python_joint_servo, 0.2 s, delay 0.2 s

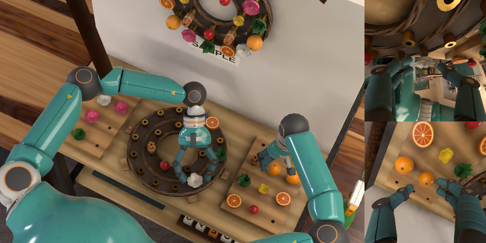R joints 123 84 -88 101 105 -80 -88, 540 -287 907, 8 7 -99, -64 77 0, 46, tips 0 -32 145, 12 31 147, -12 30 146. L joints 118 34 -85 77 -37 77 -10, 404 -100 878, -63 -38 -68, 41 -90 12, 50, tips 0 34 145, 12 -34 147, -12 -33 147. Torso joints 365. Base. Camera -286 -397 2428, 46 23 -86, 47 -88 2
right.servo_j([2.144, 1.469, -1.541, 1.756, 1.827, -1.401, -1.532])
right.gripper.move(0.046)
right.move_thumb(0.000, -0.032, 0.145)
right.move_index(0.012, 0.031, 0.147)
right.move_middle(-0.012, 0.030, 0.146)
left.servo_j([2.060, 0.594, -1.480, 1.346, -0.639, 1.348, -0.171])
left.gripper.move(0.050)
left.move_thumb(0.000, 0.034, 0.145)
left.move_index(0.012, -0.034, 0.147)
left.move_middle(-0.012, -0.033, 0.147)
torso.move(0.365)
base.move(0.000, 0.000, 0.000)

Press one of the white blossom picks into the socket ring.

right.gripper.move(0.045)
right.move_thumb(0.000, -0.031, 0.146)
right.move_middle(-0.012, 0.031, 0.146)
left.servo_j([2.238, 0.596, -1.561, 1.500, -0.811, 1.253, 0.012])
left.move_thumb(0.000, 0.033, 0.145)
left.move_index(0.012, -0.034, 0.146)
left.move_middle(-0.012, -0.033, 0.146)
